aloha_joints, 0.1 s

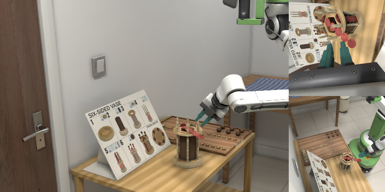R joints -135 58 94 98 -94 -68 -46, 553 375 228, 63 -22 -74, -77 -6 -64, 20. Torso joints 548. Base. Camera 29 1780 774, 47 -84 -28, -88 -48 -3
[-2.359, 1.017, 1.643, 1.717, -1.646, -1.192, -0.798, 0.22, 0.548, 0.000, 0.000, 0.000]

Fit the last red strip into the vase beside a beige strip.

[-2.371, 0.967, 1.620, 1.621, -1.745, -1.250, -0.534, 0.18, 0.548, 0.000, 0.000, 0.000]
